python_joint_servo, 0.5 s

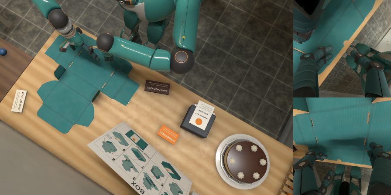R joints 100 50 -88 105 -82 61 -18, 439 -30 80, 3 26 -96, 3 -96 -26, 126, tips 0 -75 145, 12 75 146, -12 74 146. L joints 87 52 -77 113 -79 69 -65, 359 41 62, -19 -28 -94, -74 -59 32, 44, tips 0 30 146, 12 -30 147, -12 -32 147. Torso joints 478. Base. Camera 636 466 1105, -17 -13 -98, -57 82 -1
right.servo_j([1.738, 0.867, -1.530, 1.832, -1.425, 1.064, -0.307])
right.gripper.move(0.126)
right.move_thumb(0.000, -0.075, 0.145)
right.move_index(0.012, 0.075, 0.146)
right.move_middle(-0.012, 0.074, 0.146)
left.servo_j([1.516, 0.901, -1.336, 1.964, -1.382, 1.212, -1.131])
left.gripper.move(0.044)
left.move_thumb(0.000, 0.030, 0.146)
left.move_index(0.012, -0.030, 0.147)
left.move_middle(-0.012, -0.032, 0.147)
torso.move(0.478)
base.move(0.000, 0.000, 0.000)

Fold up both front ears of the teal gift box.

right.servo_j([1.793, 0.451, -1.635, 1.286, -1.415, 1.255, -0.418])
right.move_thumb(0.000, -0.081, 0.143)
right.move_index(0.012, 0.079, 0.144)
right.move_middle(-0.012, 0.079, 0.144)
left.servo_j([1.438, 1.092, -1.294, 2.055, -1.354, 1.098, -0.890])
left.gripper.move(0.039)
left.move_thumb(0.000, 0.029, 0.146)
left.move_index(0.012, -0.027, 0.146)
left.move_middle(-0.012, -0.028, 0.146)
